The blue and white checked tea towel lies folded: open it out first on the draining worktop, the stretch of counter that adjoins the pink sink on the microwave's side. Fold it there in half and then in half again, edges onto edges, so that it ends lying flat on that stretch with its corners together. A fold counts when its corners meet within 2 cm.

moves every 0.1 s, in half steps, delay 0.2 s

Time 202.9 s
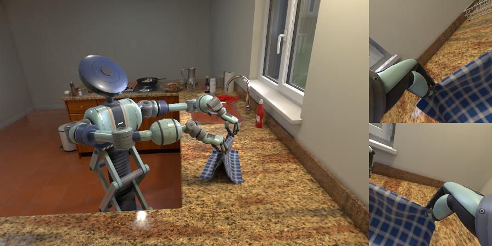C523 R545652509538592512586469459000t517538625i521552626m504552624r487547621e424616488 L569652557512599494411514543000t518464625i522449626m506451625r487453622e508635646

R511468471497520490500 L548468447497522495500
R509470472496520489500 L550468446497522495500
R511470471496520489500 L550470446498520497500
R511470471497520490500 L550472446498520497500
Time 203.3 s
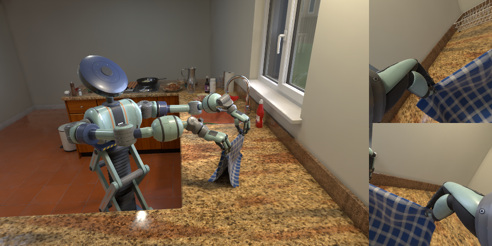C523 R550644502546589504576462447000t517538625i521552626m504552624r487547621e426613491 L581644544513599490420517557000t518464625i522449626m506451625r487453622e512634632

R509470472497520490500 L546472448497522495500
R506474474495518491500 L539474455497518495500
R503478480496516493500 L530478464498516497500
R498484488499510494500 L516486479
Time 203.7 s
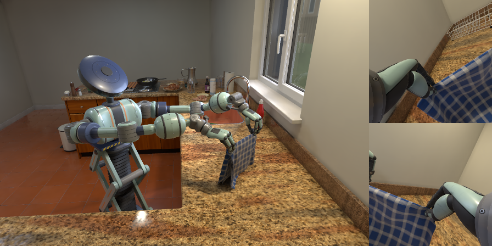C523 R554638495553585494564456437000t517538624i521552626m504552624r487547621e428612497 L593638532513598486431519569000t518464625i522449626m506451625r487453622e515629613

L502494496499504498500
hold
hold
hold
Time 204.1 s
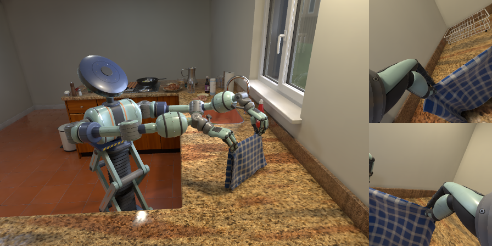C523 R556636492555583490559453434000t517538624i521552626m504552624r487547621e430612501 L597636527513598485435520574000t518464625i522449626m506451625r487453622e514623601

hold
hold
hold
hold
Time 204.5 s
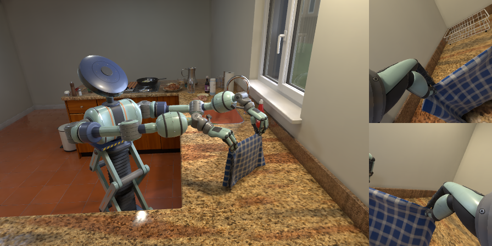C523 R556636492555583490559453434000t517538624i521552626m504552624r487547621e430612502 L597636527513598485436520574000t518464625i522449626m506451625r487453622e514623601

hold
hold
hold
hold
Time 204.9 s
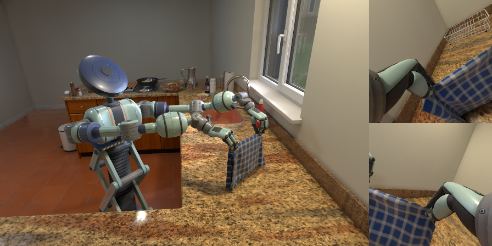C523 R556636492555583490559453434000t517538624i521552626m504552624r487547621e430612502 L597636527513598485436520574000t518464625i522449626m506451625r487453622e514623601

hold
hold
hold
hold
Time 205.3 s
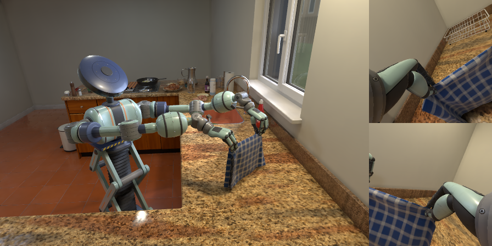C523 R556636492555583490559453434000t517538624i521552626m504552624r487547621e430612502 L597636527513598485436520574000t518464625i522449626m506451625r487453622e514623601

hold
hold
hold
hold
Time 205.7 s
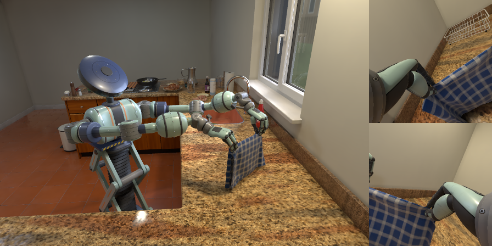C523 R556636492555583490559453434000t517538624i521552626m504552624r487547621e430612502 L597636527513598485436520574000t518464625i522449626m506451625r487453622e514623601

hold
hold
hold
hold
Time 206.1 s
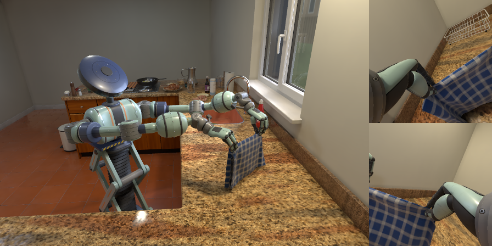C523 R556636492555583490559453434000t517538624i521552626m504552624r487547621e430612502 L597636527513598485436520574000t518464625i522449626m506451625r487453622e514623601

hold
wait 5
R478506522 L479504524497498499500
R465514543 L465512543496498498500
R454518556499500503500 L457516557495500496500
